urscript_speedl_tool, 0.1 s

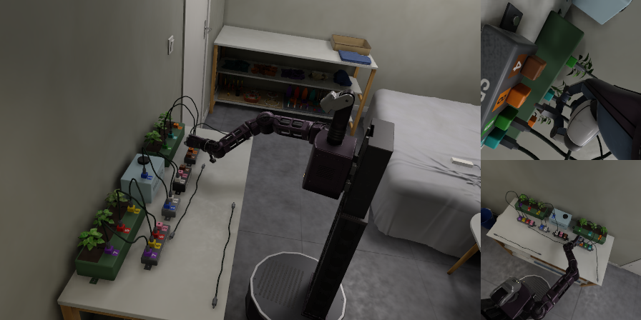R -139 970 1552, -29 18 94, -96 -7 -28, 0, tips 14 30 91, 20 44 92, 6 38 53, -8 36 47, -18 35 42. Base. Camera 1075, 7 57 82, 99 -12 0

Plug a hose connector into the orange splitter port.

speedl(in_tool([0.015, 0.005, 0.026, -0.33, -0.12, 0.21]), a=5)
rq_move(255)
set_thumb([-0.010, -0.010, 0.010])
set_index([-0.010, 0.000, 0.010])
set_middle([0.000, 0.000, 0.000])
set_ring([0.000, 0.000, 0.000])
set_little([0.000, 0.000, 0.000])
set_base([0.000, 0.000, 0.00])
